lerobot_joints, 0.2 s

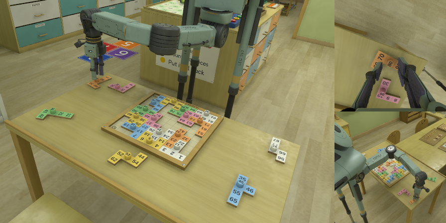R joints 11 99 91 101 81 88 -31, 465 -450 49, 0 1 -100, -99 -15 0, 40. Torso joints 551. Base. Camera 1390 178 603, -79 -24 -56, -34 94 8
{"j1.pos": 11.4, "j2.pos": 98.9, "j3.pos": 90.7, "j4.pos": 100.9, "j5.pos": 81.2, "j6.pos": 87.9, "j7.pos": -30.9, "grip.pos": 33, "t1.pos": 550.8, "forward.pos": 0.0, "left.pos": 0.0, "turn_left.pos": 0.0}

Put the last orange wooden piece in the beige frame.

{"j1.pos": 11.2, "j2.pos": 98.8, "j3.pos": 90.8, "j4.pos": 101.2, "j5.pos": 81.4, "j6.pos": 87.7, "j7.pos": -31.1, "grip.pos": 33, "t1.pos": 550.8, "forward.pos": 0.0, "left.pos": 0.1, "turn_left.pos": 0.0}
